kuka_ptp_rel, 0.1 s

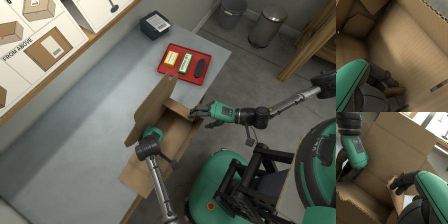R joints 4 41 -53 129 -36 -47 72, 390 -25 97, 51 26 -82, 80 20 57, 78, tips 15 1 124, 23 96 125, 6 92 125, -10 40 66, -22 39 60. L joints 43 40 -55 88 66 -59 -58, 512 148 20, 26 21 -94, -9 98 19, 0, tips 23 -39 125, 25 -52 124, 4 -45 120, -10 -43 56, -21 -42 51. Torso joints 313. Base. Camera 355 321 814, 20 -38 -90, -83 -55 5

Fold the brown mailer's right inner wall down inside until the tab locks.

R: PTP_REL {A1 -0.45, A2 -0.18, A3 0.36, A4 -0.96, A5 -2.25, A6 1.75, A7 1.38}
R: GRIP(72.2)
R: SET_thumb({thumb_x 0.0, thumb_y 1.2, thumb_z 0.2})
R: SET_middle({middle_x 0.0, middle_y -1.2, middle_z 0.0})
L: PTP_REL {A1 -0.02, A2 0.04, A3 0.01, A4 0.06, A5 0.00, A6 0.01, A7 0.02}
